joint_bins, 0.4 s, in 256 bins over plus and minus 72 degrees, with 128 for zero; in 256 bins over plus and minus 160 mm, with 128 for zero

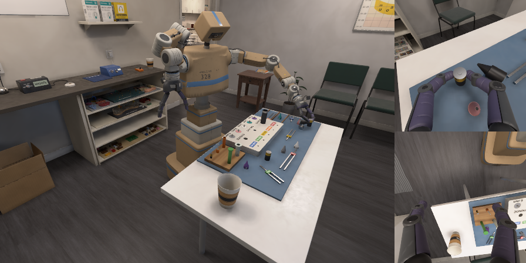R joints 139 14 124 68 64 57 99, 418 -527 252, 0 0 -100, 0 100 0, 126, tips 0 -74 146, 0 74 147. L joints 92 36 -127 60 -2 -1 -158, 696 332 60, 78 -23 -58, -28 -96 0, 19, tips 0 18 145, 0 -18 146. Torso joints 383. Base. Camera 1163 -999 634, -67 56 -49, 63 78 2

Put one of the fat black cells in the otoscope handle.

128 128 128 128 128 128 128 255 128 128 128 128 128 128 148 136 128 160 113 117 130 8 128 128 128 128 128 128 128 128 128 128
